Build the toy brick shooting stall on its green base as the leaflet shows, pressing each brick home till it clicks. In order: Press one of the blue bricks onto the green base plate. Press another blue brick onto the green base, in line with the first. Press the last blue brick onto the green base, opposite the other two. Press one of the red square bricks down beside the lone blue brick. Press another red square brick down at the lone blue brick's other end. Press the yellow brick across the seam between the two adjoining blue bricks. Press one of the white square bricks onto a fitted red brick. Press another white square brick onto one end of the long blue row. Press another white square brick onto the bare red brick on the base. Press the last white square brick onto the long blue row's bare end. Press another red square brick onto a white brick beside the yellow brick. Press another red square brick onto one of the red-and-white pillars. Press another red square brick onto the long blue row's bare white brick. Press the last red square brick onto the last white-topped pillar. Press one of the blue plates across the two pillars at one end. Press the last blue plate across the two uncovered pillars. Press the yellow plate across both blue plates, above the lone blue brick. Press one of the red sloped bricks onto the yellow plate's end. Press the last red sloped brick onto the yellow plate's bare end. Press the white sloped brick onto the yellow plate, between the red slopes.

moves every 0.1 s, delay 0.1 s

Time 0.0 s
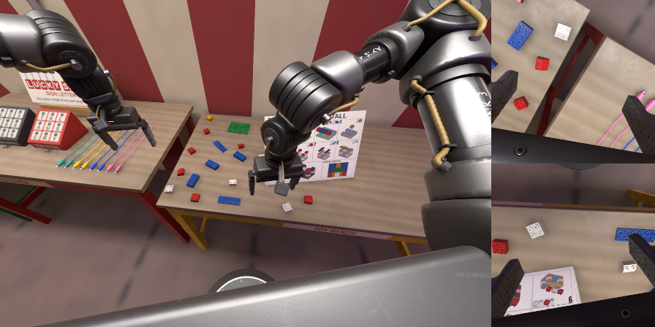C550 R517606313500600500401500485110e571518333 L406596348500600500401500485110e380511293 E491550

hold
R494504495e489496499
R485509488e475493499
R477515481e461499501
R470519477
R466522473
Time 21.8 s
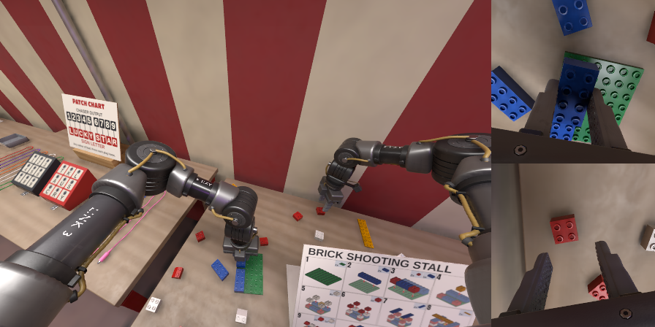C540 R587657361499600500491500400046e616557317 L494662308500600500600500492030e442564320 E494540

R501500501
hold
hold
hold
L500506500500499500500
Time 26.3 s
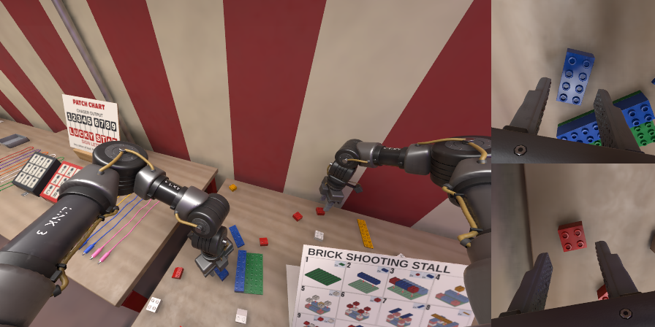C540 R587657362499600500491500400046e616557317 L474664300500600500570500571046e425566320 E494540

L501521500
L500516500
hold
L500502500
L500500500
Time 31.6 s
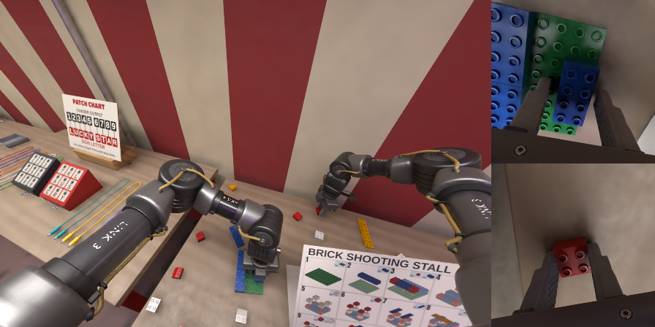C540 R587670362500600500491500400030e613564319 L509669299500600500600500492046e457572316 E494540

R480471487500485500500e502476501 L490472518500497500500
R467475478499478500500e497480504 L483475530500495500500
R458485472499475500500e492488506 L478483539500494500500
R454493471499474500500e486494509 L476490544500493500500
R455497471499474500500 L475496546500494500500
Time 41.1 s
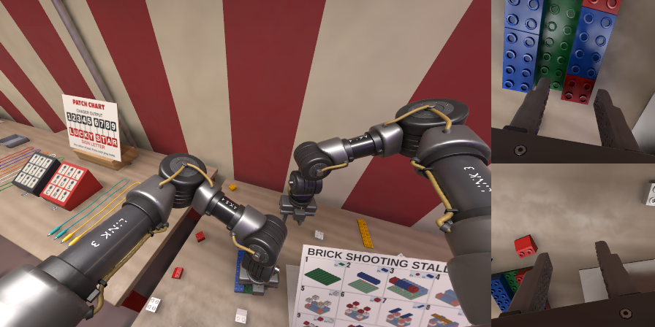C540 R535641335500600500600500492046e589542329 L502658290500600500600500493046e457566317 E494540

R462494530 L458472525e454469512
R465494527 L454479527
R472495522501500500500 L452482528
R479496517 L453482528
R489498510 L452483528
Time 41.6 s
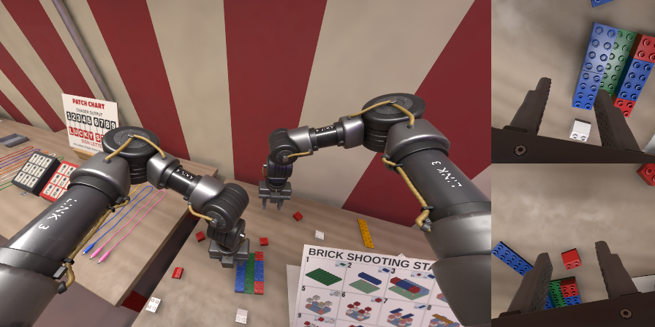C540 R520638347500600500600500492046e574541333 L479647304501600500600499493046e429553321 E494540

L453484528
R500500500 L455484527
L458485525
L465488520
L474491516
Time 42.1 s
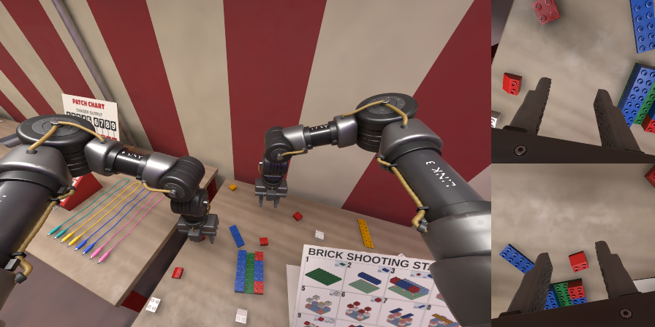C540 R520638347500600500600500492046e573541333 L457639317501600500600499493046e404545316 E494540

L486495509
hold
hold
R501500500
B500500499
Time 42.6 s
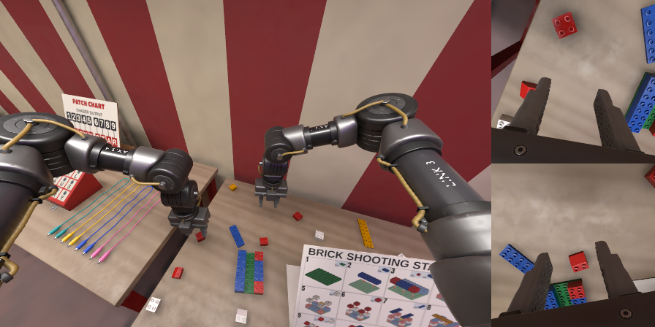C540 R520638347500600500600500492046e572541333 L455639318500600500600500493046e400544315 E494540

B500500493
B500500480
B500500464
R503500500 L503499500 B500500451
B500500440
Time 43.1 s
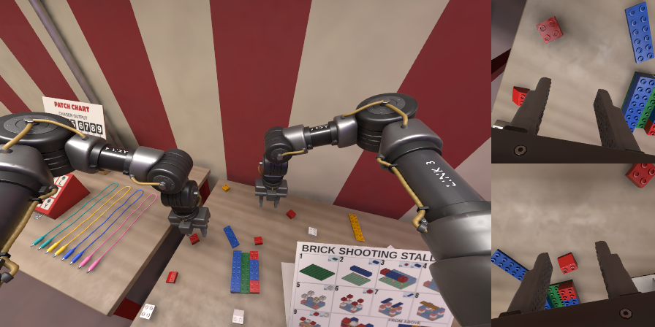C540 R520638347500600500600500492046e573541333 L455639318500600500600500493046e401544315 E494540

B500500432
R501500499 L500500500 B500500426
L500500500 B500500424
L501500500 B500500424
B500500429
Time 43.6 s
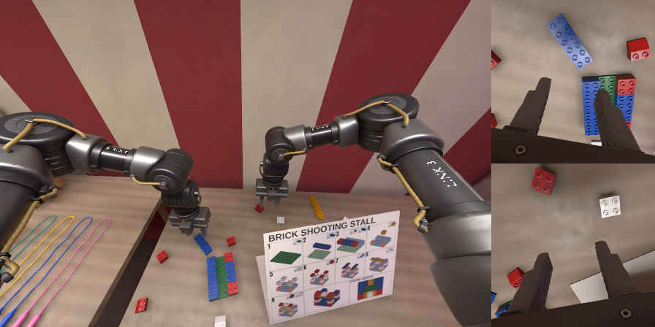C540 R520639347500600500600500492046e570541335 L456639318500600500600500493046e398544312 E494540

B500500437
B500500447
R498499500 L498500499 B500500459
B499500473
B499500488
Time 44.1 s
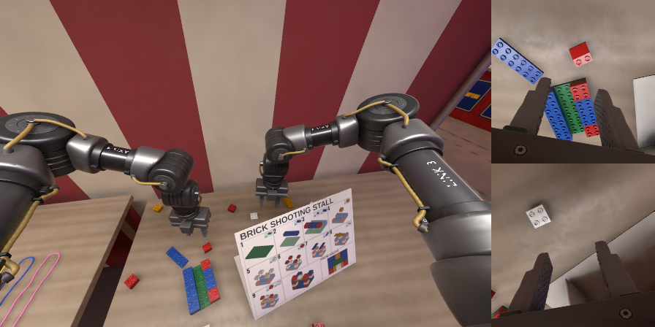C540 R520639347500600500600500492046e572541333 L455639318500600500600500493046e400544315 E494540

R498500499 L498500499
hold
hold
R500500501
hold
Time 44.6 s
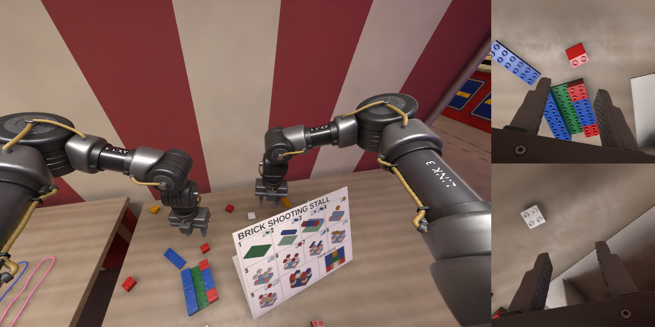C540 R520639347500600500600500492046e573541333 L455639318500600500600500493046e400544315 E494540

hold
hold
hold
R500497500e500497500 L500497500e500497500
R500491500e500491500 L500491500e500491500
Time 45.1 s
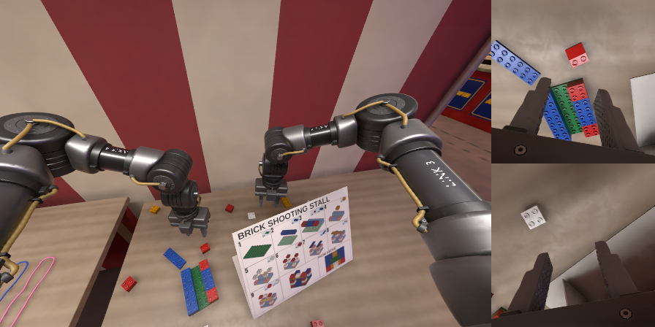C540 R520638348500600500600500492046e573542333 L455638318500600500600500493046e400545315 E494540

R500483500e500483500 L500483500e500483500
R500477499e500478500 L500477499e500478500
R500472499e501474500 L500472499e500474500
R500472500e501473499 L500472500e500473499
R500478500e500479500 L500478500e500478500
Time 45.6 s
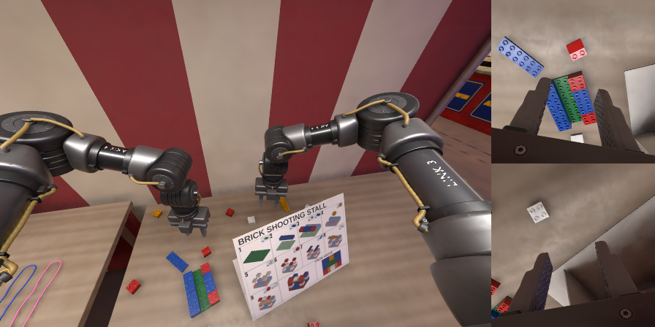C540 R520637348500600500600500492046e573540333 L455637318500600500600500493046e400543315 E494540

R500480500e500480500 L500480500e500480500
R500479500e500479500 L500479500e500480500
R500479500e500479500 L500479500e500479500
R500480499e500480500 L500480499e500480500
R500480500e500480500 L500480500e500480500
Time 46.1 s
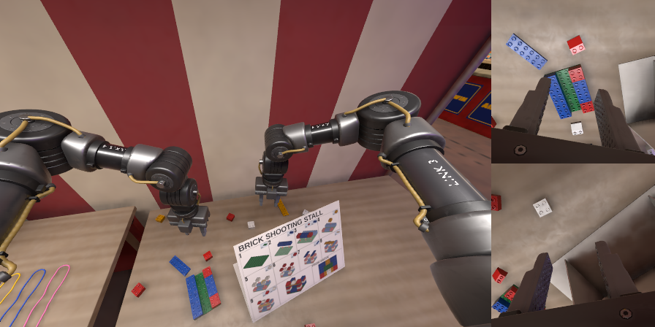C540 R520637348500600500600500492046e573541333 L455637318500600500600500493046e400544315 E494540

R500480500e500481500 L500480500e500481500
R500480500e500481500 L500481500e500481500
R500482500e500481500 L500482500e500482500
R500484500e500483500 L500484500e501483501
R500489500e499487501 L500489500e501488501
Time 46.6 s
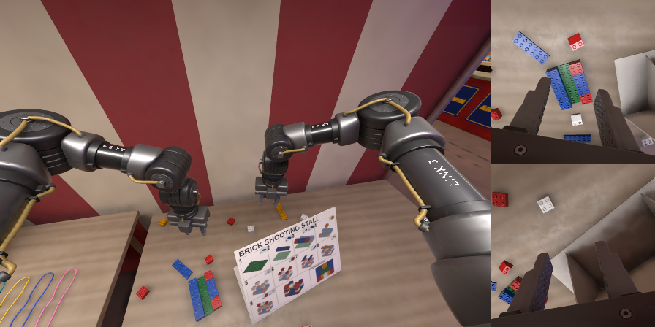C540 R520637348500600500600500492046e573541333 L455637318500600500600500493046e400544315 E494540

hold
hold
R500500500
hold
hold
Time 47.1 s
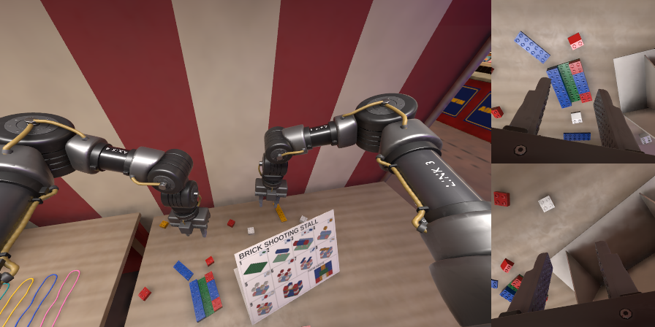C540 R520639347500600500600500492046e573541333 L455639318500600500600500493046e400544315 E494540

B502500497
B508500485
B516500470
R502502503 L502500503 B520499462
B517499468
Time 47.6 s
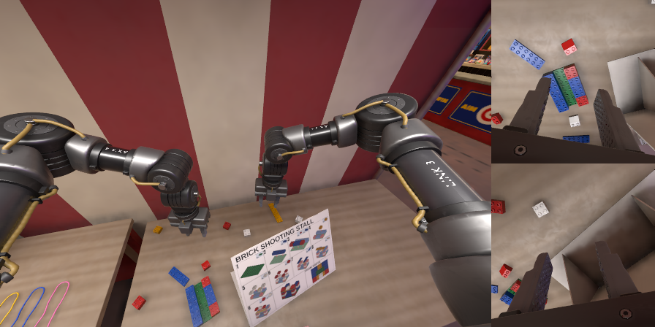C540 R520638348500600501600500492046e573542334 L455639319500600500600500493046e401544316 E494540

B509500483
L499499496
R496495493
hold
R499499499
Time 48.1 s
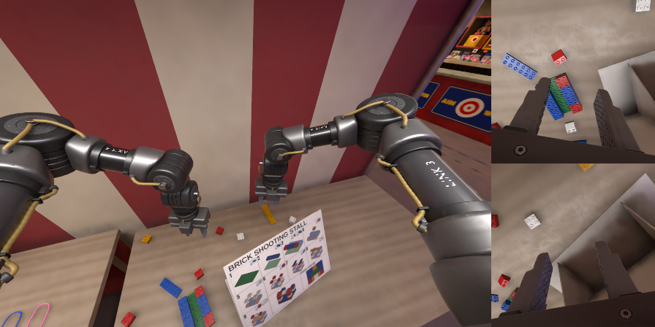C540 R520638348500600501600500492046e573542334 L455638319500600500600500493046e401544317 E494540

hold
hold
hold
hold
hold
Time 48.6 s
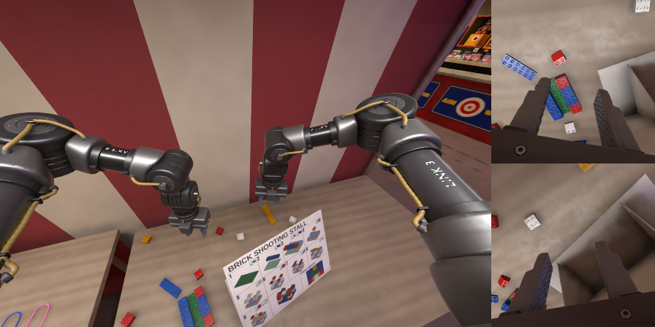C540 R520639348500600500600500492046e573542333 L455639318500600500600500493046e400544315 E494540

hold
L489507505500494500500
L477515509500488500500
L465521511500483500500
L458524512500480500500
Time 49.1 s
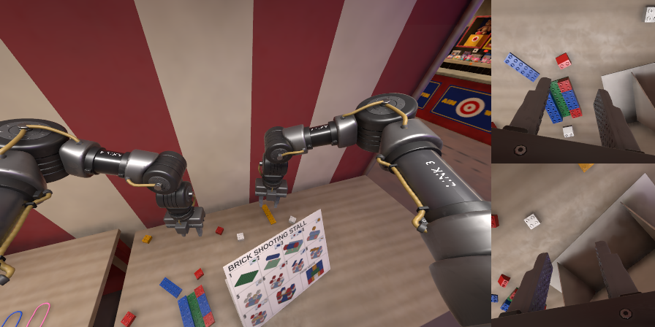C540 R520639347500600500600500492046e572541333 L444645321500600500599500511046e392548312 E494540

L455526512500479500500
L455527513500478500500
L457527514500478500500
L457526515500478501500e477515484
L456526514501478501500e480514485
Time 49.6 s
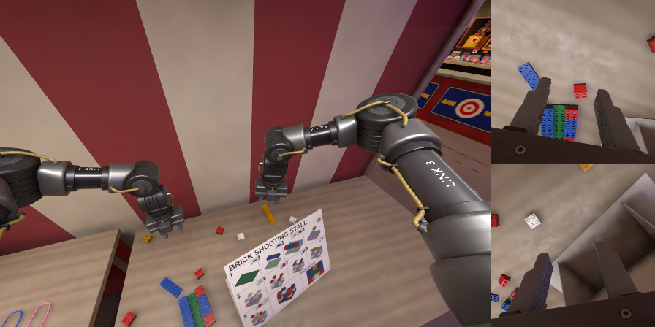C540 R520639348500600500600500492046e572542333 L422660329500600499587501549046e377560303 E494540

L455526514501478500500e480513484
L455527513501477500500
L455525514501478500500
L456527514500478500500
L456526514500478500500
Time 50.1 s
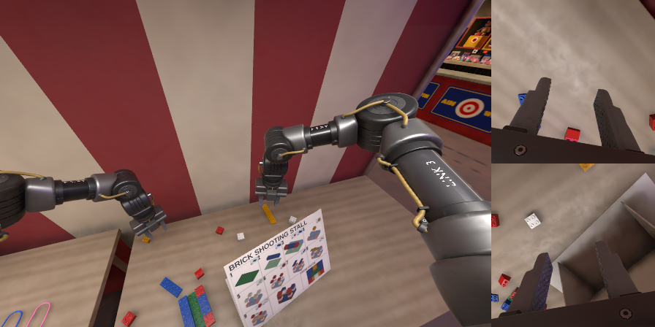C540 R520638348500600500600500492046e573541333 L398673336500600499561500579046e370567296 E494540

L457526514500478500500
L456526514501478501500
L459526513501479501500
L464525511501481500500
L474522509500485500500
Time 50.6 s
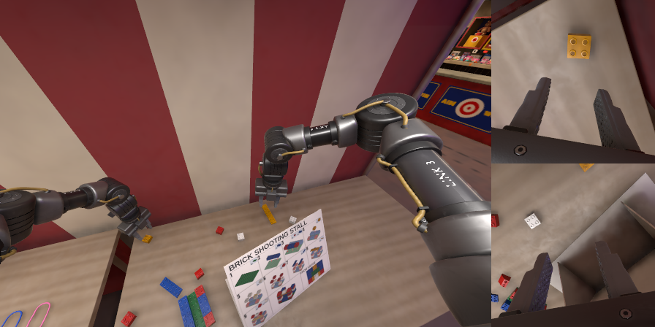C540 R520638348500600500600500492046e573541333 L377687342501600500527500596046e371578295 E494540

L483519506500489501500
L492511503501494501500
hold
hold
L500499500500500500500
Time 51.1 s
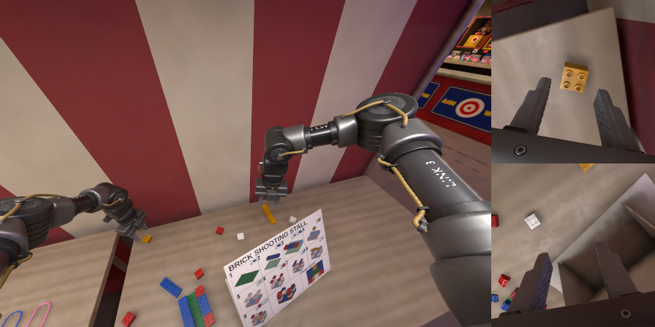C540 R520638348500600500600500492046e573541333 L374691344500600500520500598046e373582295 E494540

hold
hold
L501500500
hold
L501500500
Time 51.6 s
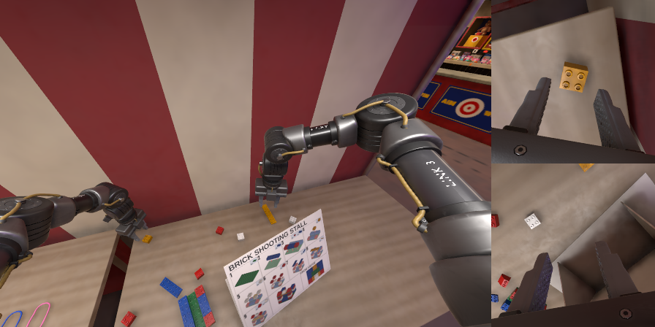C540 R520638348500600500600500492046e573541333 L374691344500600500520500598046e373582295 E494540

L501500500
hold
hold
L502510500
L503521500500499500500
L504526500
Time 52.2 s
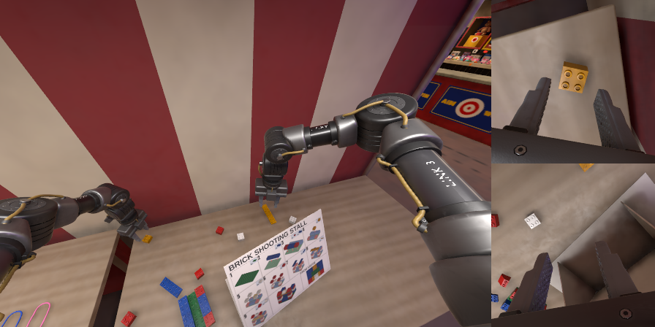C540 R520638348500600500600500492046e573541333 L375696344500600500519500598046e376586296 E494540

L503525500
L502521500
L500515500
L500508500
hold
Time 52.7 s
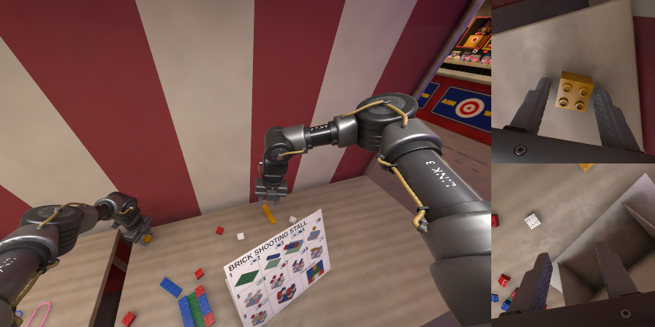C540 R520638348500600500600500492046e573541333 L375704344500600500519500598046e383593297 E494540

hold
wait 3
L499500500
hold
hold
hold
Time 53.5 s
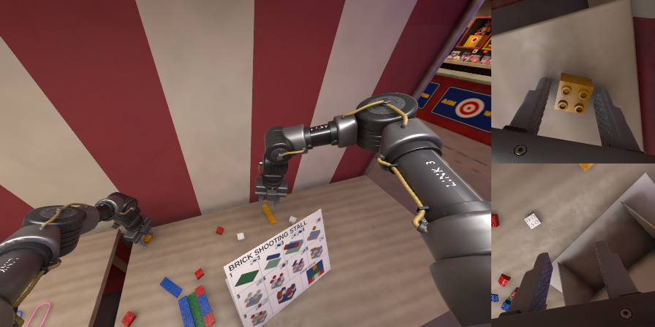C540 R520638348500600500600500492046e573541333 L375704344500600500519500598046e383594297 E494540

L500500500500500500460
L500500500500500500460
L500500500500500500460
hold
L502492498500501500500
L505478495500503500500
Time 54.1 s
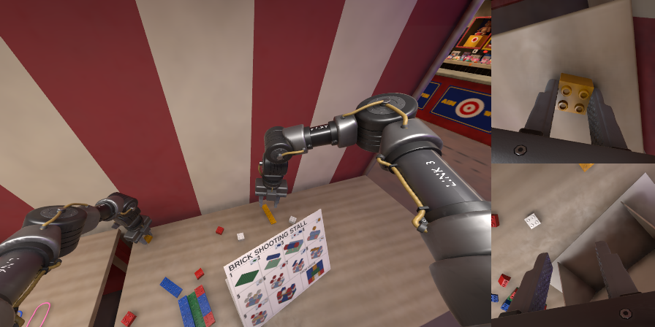C540 R520638348500600500600500492046e573541333 L375703344500600500520500598030e382593297 E494540

L513470487500506500500e469468491
L524471474500509499500
L534479463500512499500
L539486459500513500500
L541492458499513500500
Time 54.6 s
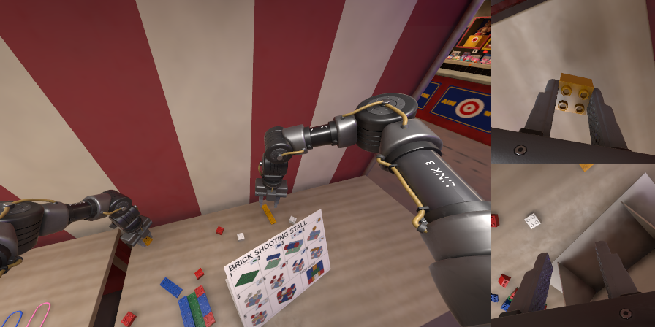C540 R520638348500600500600500492046e573542333 L389691330500600501536499593030e367580290 E494540

L540495458499513499500
L541496458499514499500e497499497
L541495458499513500500e502500502
L541494458500513500500e506503505
L541495457499513500500
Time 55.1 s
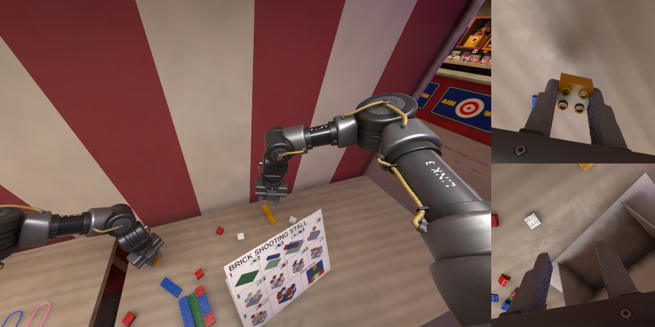C540 R520639348500600500600500492046e573542333 L410689308500600501557500582030e366580289 E494540

L541495458499513500500
L540495458499513500500
L541495458500513499500
L540495458500513500500
L539498459500513500500e540518523
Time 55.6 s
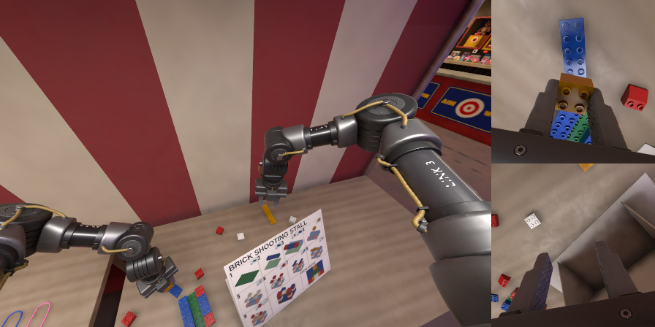C540 R520639348500600500600500492046e573542333 L429686288500600500573500568030e376588295 E494540

L538502461500513500500e547522522
L530509470499510500500
L520516480499506500500
L509516490500503500500
L503509495
